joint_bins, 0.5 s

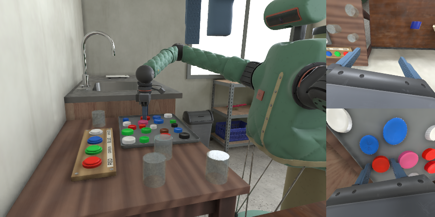R joints 113 50 -115 122 -82 76 -107, 644 -198 19, 0 0 -100, 8 100 0, 56. L joints 135 78 -102 112 112 -116 38, 558 522 334, 0 0 -100, 0 100 0, 110. Torso joints 468. Camera 622 776 301, -7 -97 -24, -100 6 1

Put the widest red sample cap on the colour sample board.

130 128 129 128 130 130 127 97 128 128 128 128 128 128 128 255 128
